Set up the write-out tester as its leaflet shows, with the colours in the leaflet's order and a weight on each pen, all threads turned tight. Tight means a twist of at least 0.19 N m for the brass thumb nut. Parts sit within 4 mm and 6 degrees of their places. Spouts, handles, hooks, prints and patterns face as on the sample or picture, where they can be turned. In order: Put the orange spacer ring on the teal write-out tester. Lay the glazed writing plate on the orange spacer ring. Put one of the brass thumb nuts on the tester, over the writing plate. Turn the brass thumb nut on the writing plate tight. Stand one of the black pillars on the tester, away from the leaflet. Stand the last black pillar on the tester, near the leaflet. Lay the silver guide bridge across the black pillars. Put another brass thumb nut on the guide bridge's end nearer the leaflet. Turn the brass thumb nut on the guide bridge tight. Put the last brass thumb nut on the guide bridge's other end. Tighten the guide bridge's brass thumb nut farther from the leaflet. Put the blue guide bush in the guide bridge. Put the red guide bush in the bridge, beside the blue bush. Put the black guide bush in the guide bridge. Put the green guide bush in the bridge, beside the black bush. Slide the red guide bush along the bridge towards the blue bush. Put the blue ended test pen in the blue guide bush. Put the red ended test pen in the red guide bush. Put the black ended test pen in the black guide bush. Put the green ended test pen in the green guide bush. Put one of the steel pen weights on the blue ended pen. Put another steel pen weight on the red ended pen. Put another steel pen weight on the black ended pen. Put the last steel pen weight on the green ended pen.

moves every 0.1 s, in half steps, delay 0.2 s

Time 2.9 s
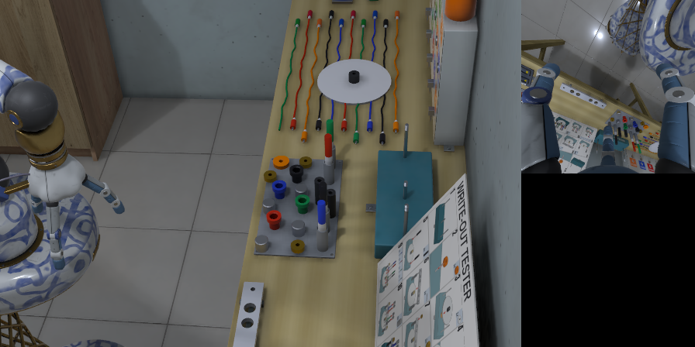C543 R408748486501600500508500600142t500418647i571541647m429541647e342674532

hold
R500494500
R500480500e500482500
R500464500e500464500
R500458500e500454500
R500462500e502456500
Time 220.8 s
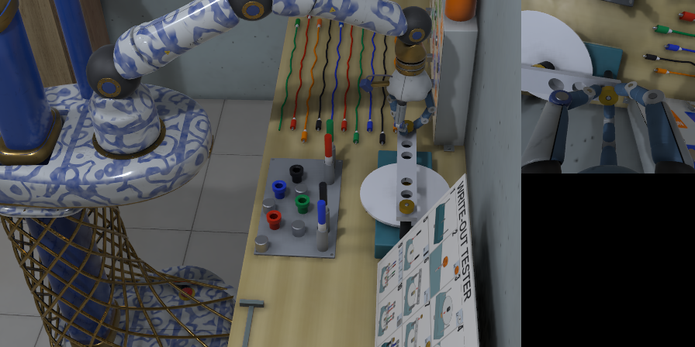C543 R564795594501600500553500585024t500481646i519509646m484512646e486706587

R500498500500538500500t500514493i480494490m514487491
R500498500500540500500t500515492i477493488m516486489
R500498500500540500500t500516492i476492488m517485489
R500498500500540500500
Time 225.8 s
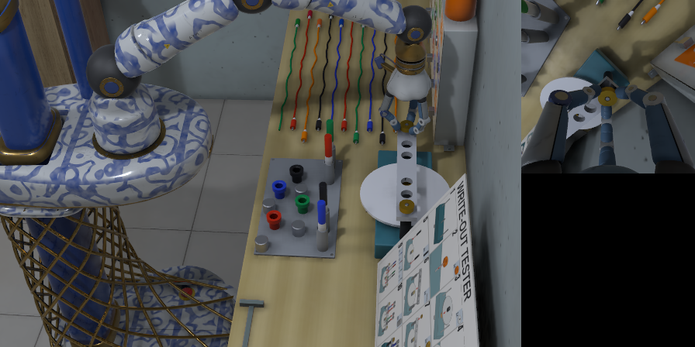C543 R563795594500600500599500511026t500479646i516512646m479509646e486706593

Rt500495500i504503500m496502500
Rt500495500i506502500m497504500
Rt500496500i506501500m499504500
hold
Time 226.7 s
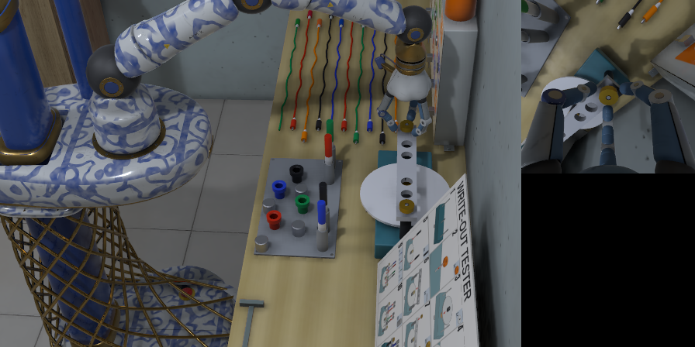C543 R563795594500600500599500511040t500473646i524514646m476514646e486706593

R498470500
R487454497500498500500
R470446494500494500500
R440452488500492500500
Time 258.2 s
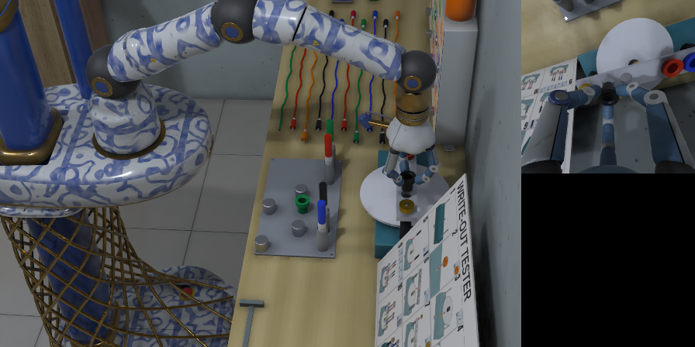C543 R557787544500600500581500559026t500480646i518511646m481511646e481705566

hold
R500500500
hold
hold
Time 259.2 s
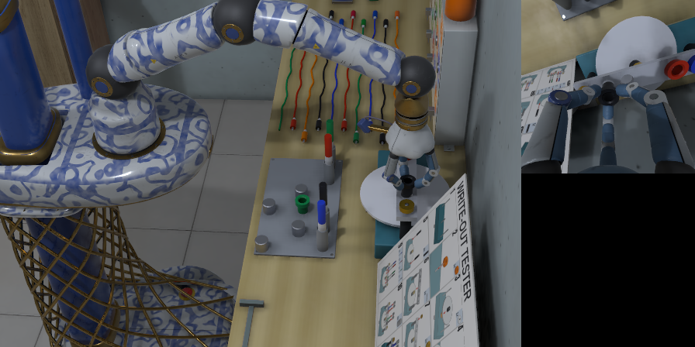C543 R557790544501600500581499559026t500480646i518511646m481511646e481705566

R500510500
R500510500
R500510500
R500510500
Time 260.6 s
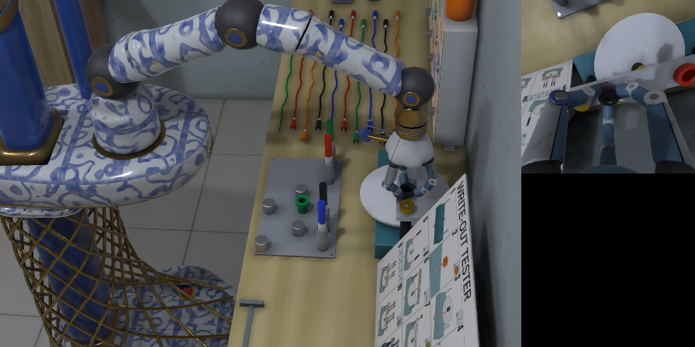C543 R557795544501600500581499559026t500480646i519511646m481511646e482707565

Rt500499500i501501500m499501500
Rt500499500i501501500m498501500
Rt500498500i502501500m498501500
Rt500494500i504502500m496502500
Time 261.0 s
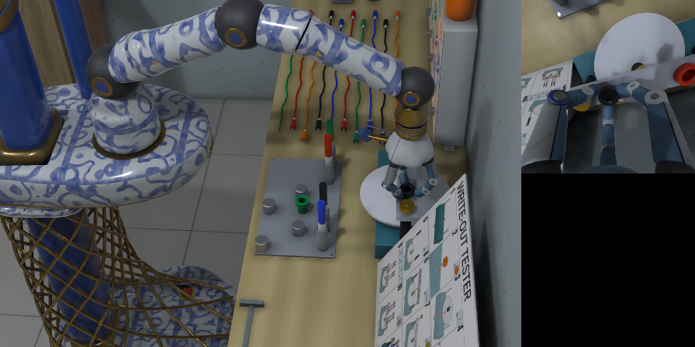C543 R557795544501600500581499559030t500478646i521512647m480512646e482707565

hold
Rt500496500
hold
hold
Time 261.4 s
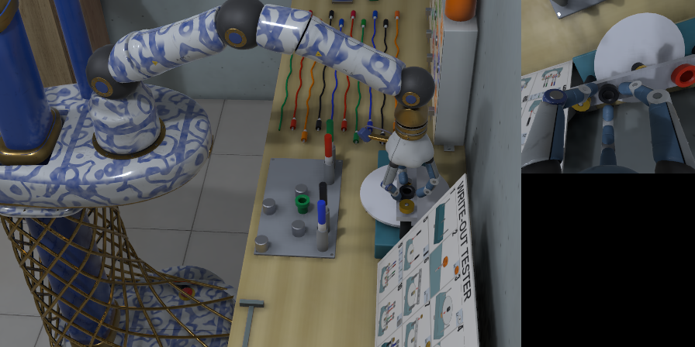C543 R557795544501600500581499559039t500473646i524514647m476514646e482707565

Rt500499500
hold
hold
R496484501500498500500t500498500i502501500m498501500
R488470502500496500500
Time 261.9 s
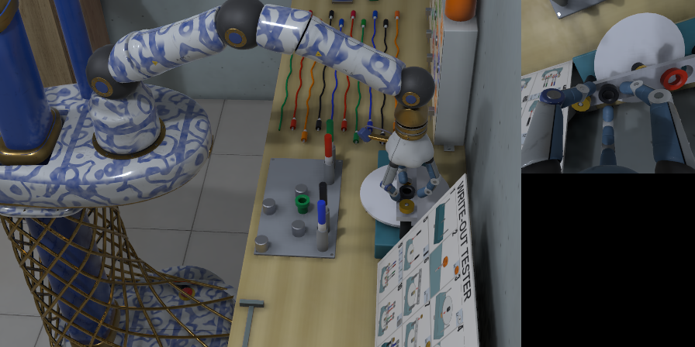C543 R557795544501600500581499559041t500471646i525514647m475514646e482707565

R462464514500490500500i502501500
R436464528500482500500
R414470537500478500500
R402480541500478500500
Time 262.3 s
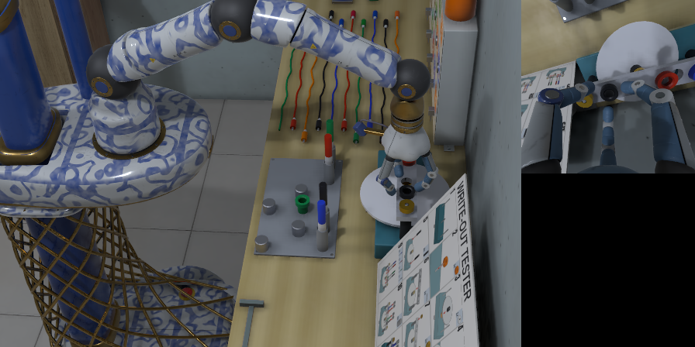C543 R552789546501600500577499563045t500469646i526515647m474515646e476697567

R396490542500476502500
R395496543500476502500
R396508542500476502500
R400524541500476502500
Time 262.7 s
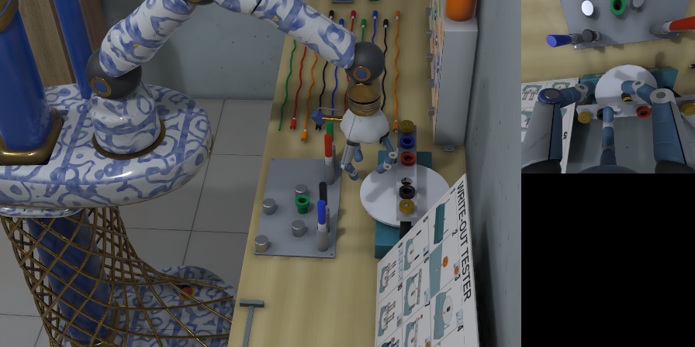C543 R531786555502600499565499576045t500469646i527515647m474515646e460680571

R412550537501476504500
R427570530501476504500
R449582521502478502500
R468584513500480500500
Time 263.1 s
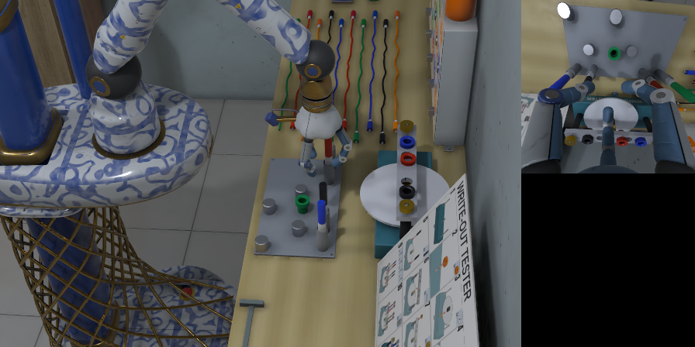C543 R511794563501600499551500586045t500469646i527515647m474515646e453675574

R483574508500484500500
R493560504500488500500
R498542500500492500500
R500524500
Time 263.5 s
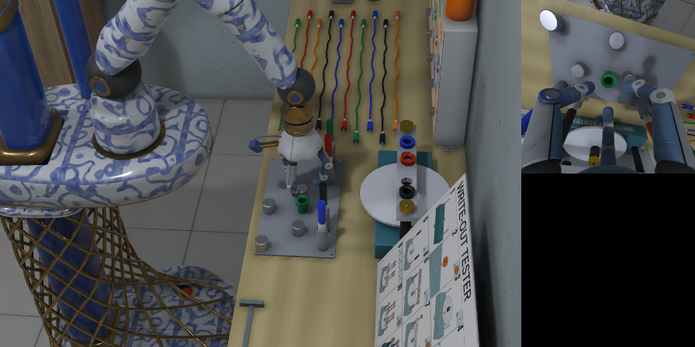C543 R505810566501600500539500592046t500469646i527515647m474515646e460681570

R500510500
R500506500
hold
hold
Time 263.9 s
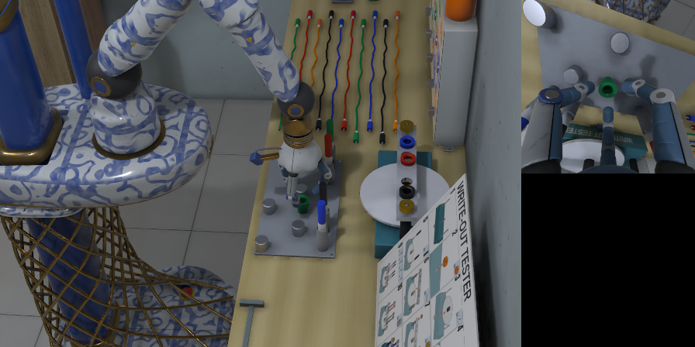C543 R505815566501600500536500593046t500469646i527515647m474515646e463683570

hold
hold
R500504498
R500508498
R500510500
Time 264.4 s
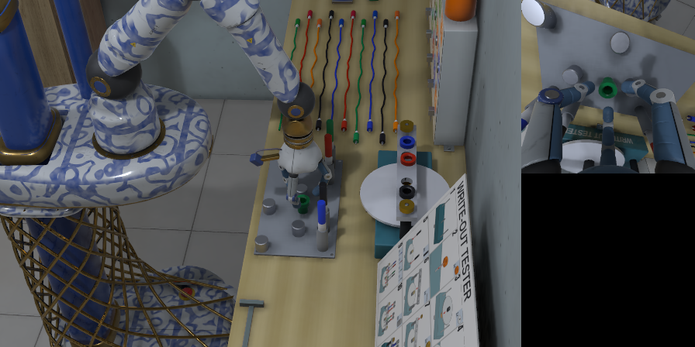C543 R505816566501600500536500593046t500469646i527515647m474515646e463683570

R500510500
R500512500
R500512500
R500510500
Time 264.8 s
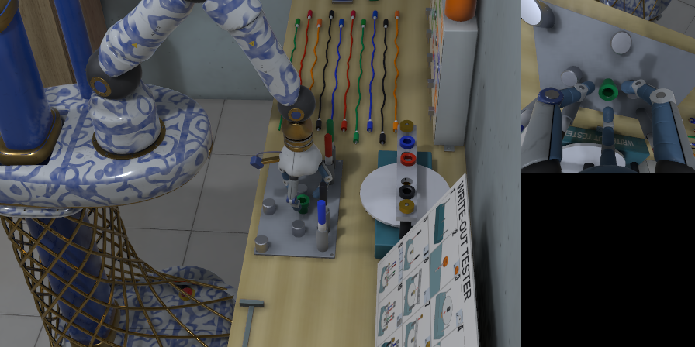C543 R505818565501600500536500593046t500469646i527515647m474515646e465685569

R500508500
R500506500
hold
hold
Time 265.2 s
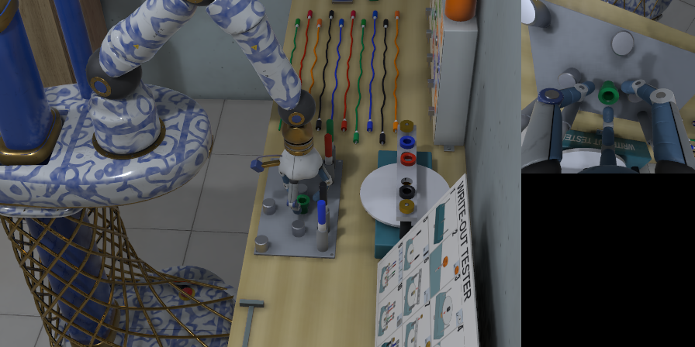C543 R505820565501600500536500593046t500469646i527515647m474515646e466686569

Rt500502500i497499500m502499500
Rt500504500i495498500m504498500
Ri495497500
Rt500504500i496497500m503498500
Rt500504500i496497500m503498500
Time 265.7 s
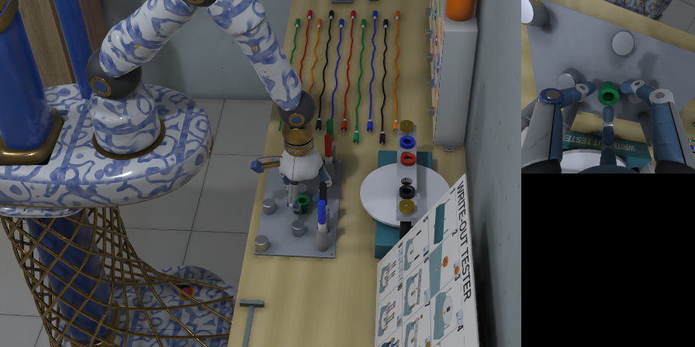C543 R505820565501600500536500593040t500472646i524514647m476514646e466686569

Rt500504500i495497500m503498500
Rt500504500i495497500m504498500
Rt500504501i495497500m504498501
Rt500499500i498499499m500499500
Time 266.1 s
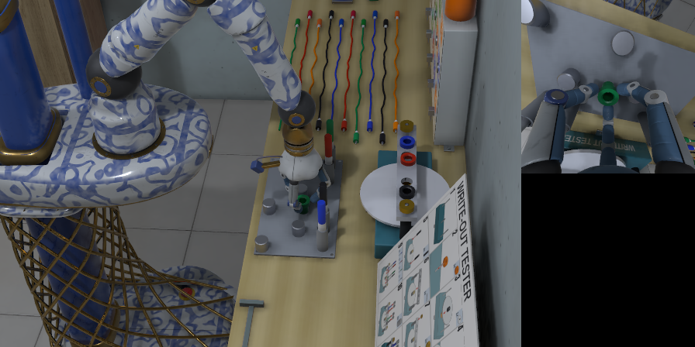C543 R505820565501600500536500593030t500477646i519511647m479512646e466686569

Rt500504498i492496496m506496497
Rt500510495i487492492m513493493
Rt500513494i484491491m517492491
Rm516492492
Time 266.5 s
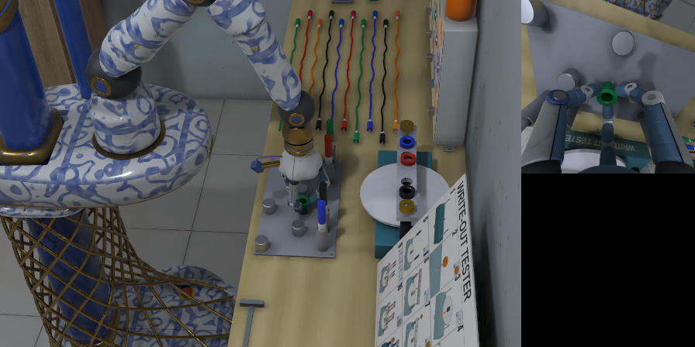C543 R505820565501600500536500593026t500478646i517509646m480511646e466686569

hold
hold
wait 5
R500486500500502500500
R500470500500506500500
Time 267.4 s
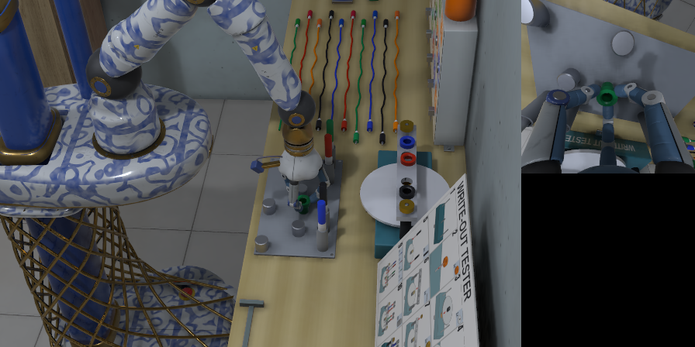C543 R505820565501600500536500593026t500478646i516509646m481511646e466686569

R504446499500514500500
R512428498500522500500
R523414495500528500500
R537410490500530502500
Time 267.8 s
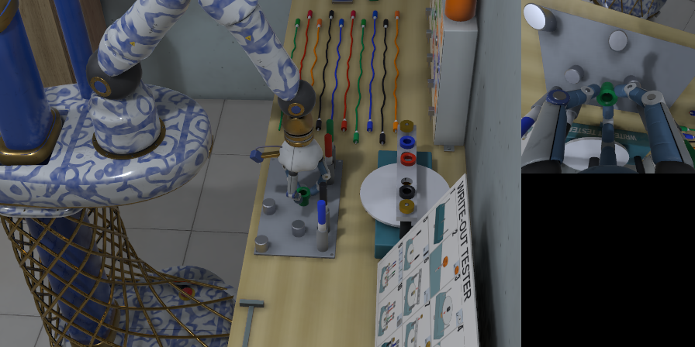C543 R506810565501600500545500589026t500478646i516509646m481511646e460680571

R552416487500530502500
R568426484500532500500
R582442481500532500500
R590456479500532500500
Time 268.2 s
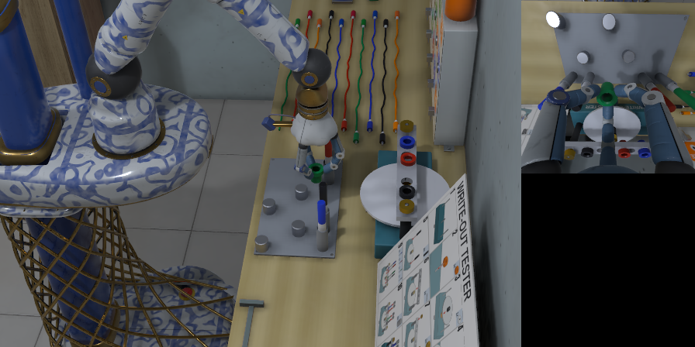C543 R517792563501600500564500576025t500478646i516509646m481511646e455677574

R595468476500532500500
R597476477500530500500
R597484477500530498500
R595488478500530498500
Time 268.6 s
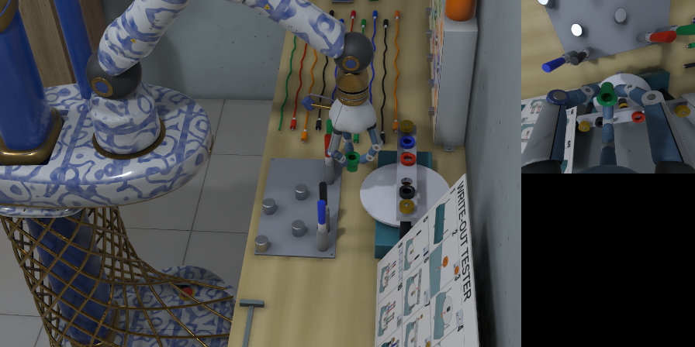C543 R536784558500600500581500559025t500478646i516509646m481511646e466684573

R584496480500526498500
R570506483500522498500
R551520489500518498500
R529528494500512498500
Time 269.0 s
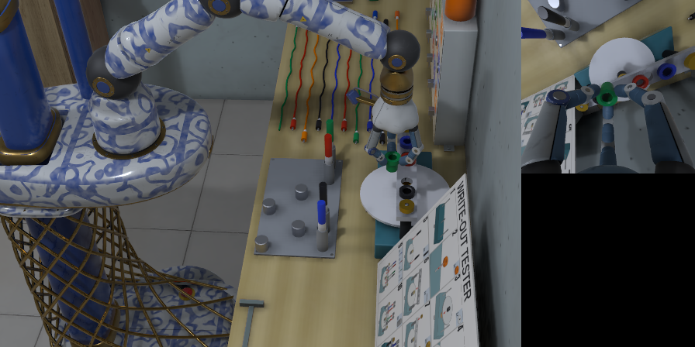C543 R554783554500600500591500542025t500478646i516509646m481511646e478698572

R514526497500506498500
R504518497
R500510500
R498504500500500498500i486491492m515491492
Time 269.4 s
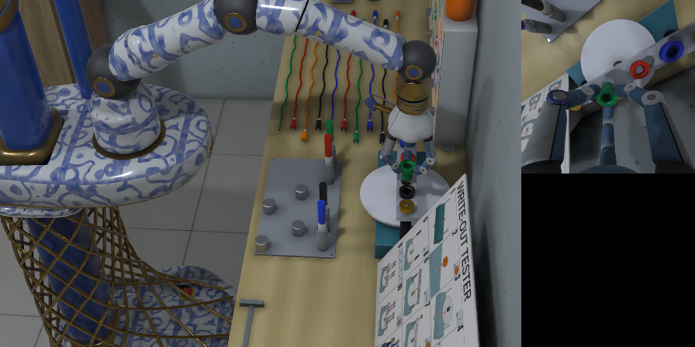C543 R558788553500600500593500537025t500478646i516509646m481511646e482704571

R500502500
hold
R500500500
hold
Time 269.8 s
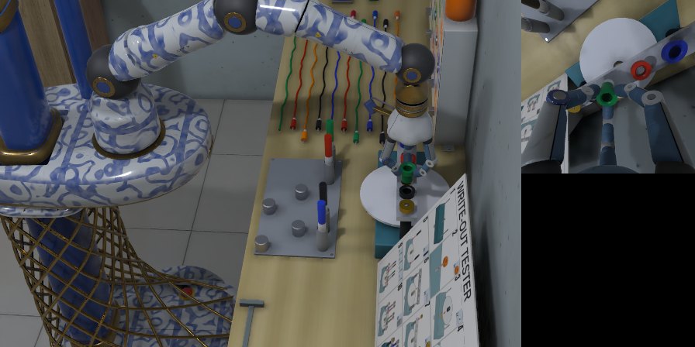C543 R558789553501600500593499537025t500478646i517509646m481511646e482704571

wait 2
R500502502
R501504504
R500508502
R498510500
R498510500
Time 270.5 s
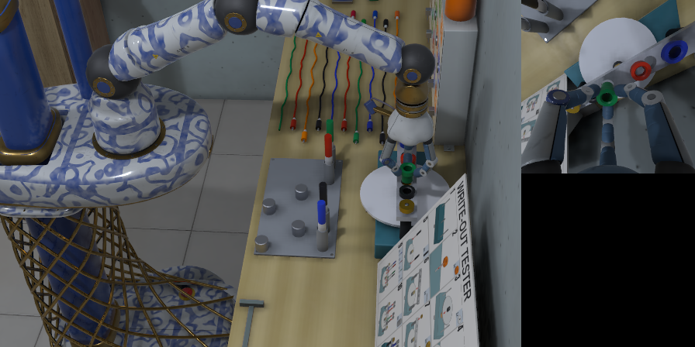C543 R559789554501600500593499537025t500478646i517509646m481511646e482704571

R500510500
R502510500
R500510500
R500510500
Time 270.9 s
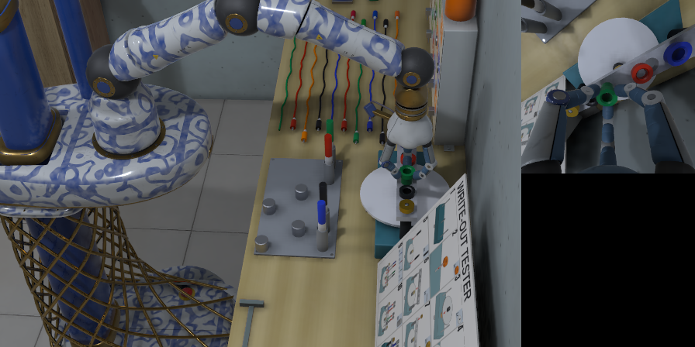C543 R558792554501600500593499537025t500478646i517509646m481511646e483705571

R500510500
R500510500
hold
R500502500
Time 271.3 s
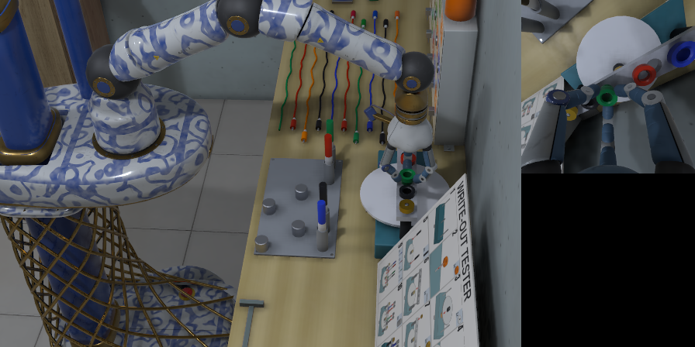C543 R559794554501600500593499537025t500478646i517509646m481511646e483705571

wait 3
Rt500506498i493496497m508495497
Rt500501500i499500500m501500500
Rt500499500i501500500m499500500
Rt500498500i501501500m499501500
Rt500498499i501501499m498501499
Rt500498499i502501499
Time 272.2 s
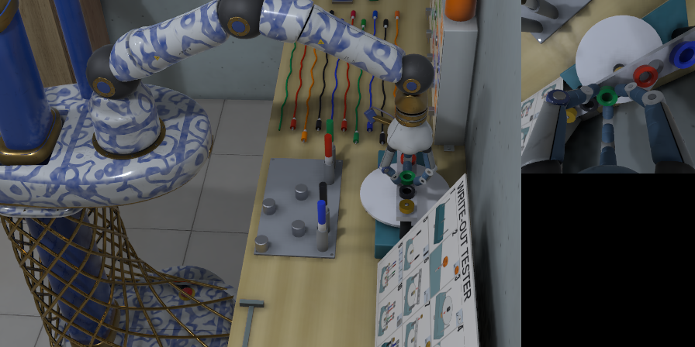C543 R559795554501600500593499537030t500476646i518510647m479512646e483706571

Rt500496500i506504500m496502500
hold
hold
Rm499501501
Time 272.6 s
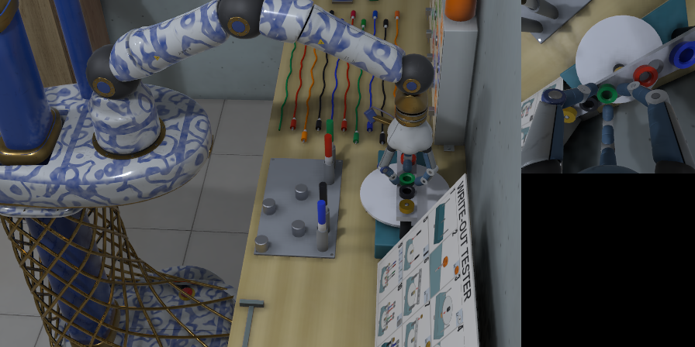C543 R559795554501600500593499537038t500473646i523513646m476513646e483706571

Rt500499501
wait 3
R500492500500496500500t500499500i501501500m499501500
R500486500500492500500
R499484506500482500500
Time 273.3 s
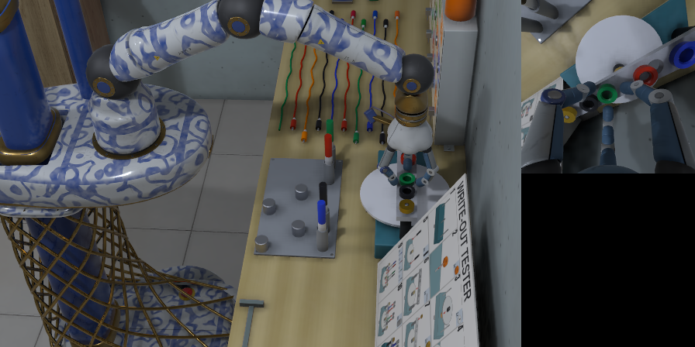C543 R559794554501600500593499538042t500471647i525514646m475514647e483705571

R500484510500470500500
R503486516500464500500
R504488518500464500500
R504490518498464500500
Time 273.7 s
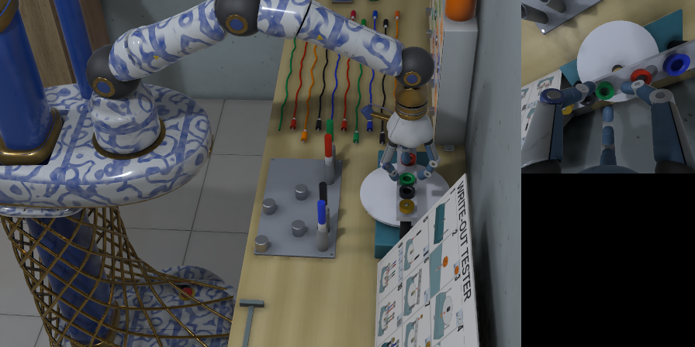C543 R559791556501600500584499555044t500470647i526515646m474515647e482704571

R502490520500464500500
R502492520500466500500
R502492518500466500500
R504494520500464500500
